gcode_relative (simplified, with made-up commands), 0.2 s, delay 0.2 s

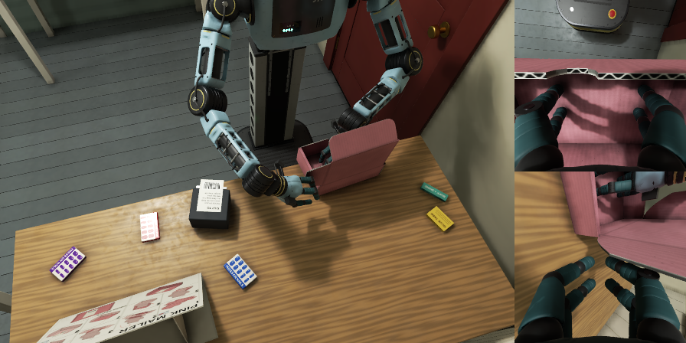R 569 -98 126, 4 74 -67, 4 67 74, 14, tips 19 -15 131, 19 15 131, -19 15 131, -19 -15 131. L 416 77 15, 0 0 -100, -9 100 0, 100, tips 19 59 131, 19 -58 131, -19 -58 131, -19 58 131. Base. Camera 1014 -392 1140, -48 13 -87, 26 97 0

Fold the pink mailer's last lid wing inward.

T1 G91 G1 X-25.8 Y6.5 Z-0.1 A0.2 B0.3 C2.8 S13.9
T2 G91 G1 X0.0 Y0.0 Z0.0 A0.0 B0.0 C0.0 S99.7
T2 M100 (middle) 0.0 1.3 -0.7
